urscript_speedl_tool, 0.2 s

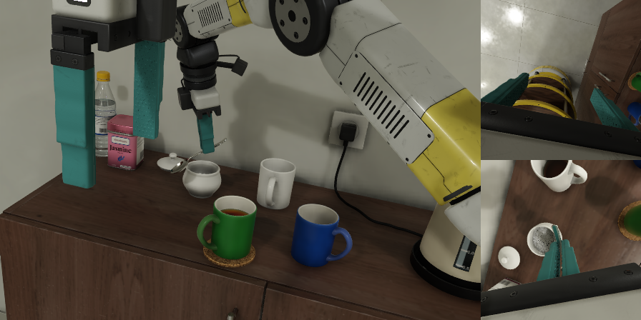R -27 397 972, 16 97 20, 32 14 -94, 7. L -93 178 415, 0 100 0, 27 0 96, 110. Camera 1363, 4 40 92, 99 -11 0

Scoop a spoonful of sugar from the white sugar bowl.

speedl(in_tool([0.122, -0.082, -0.008, 0.06, 0.70, 0.23]), a=5) # right
rq_move(255) # right
speedl(in_tool([0.000, 0.000, 0.000, 0.00, 0.00, 0.00]), a=5) # left
rq_move(0) # left
